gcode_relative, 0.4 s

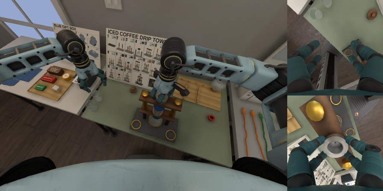R 382 -78 1074, 0 0 -100, -72 69 0, 37, tips 19 -26 131, 19 26 131, -19 26 131, -19 -25 131. L 464 239 1052, 0 0 -100, 50 -87 0, 62, tips 19 39 131, 19 -39 131, -19 -39 131, -19 39 131. Base. Head 0 58. Camera 123 1 1497, 53 0 -85, 0 -100 0

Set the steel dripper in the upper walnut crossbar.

T1 G91 G1 X-0.8 Y0.6 Z-10.0 A0.0 B0.0 C0.0 S21.7
T1 M100 (middle) 0.0 -1.0 0.0
T2 G91 G1 X0.0 Y0.0 Z0.0 A0.0 B0.0 C0.0 S62.7
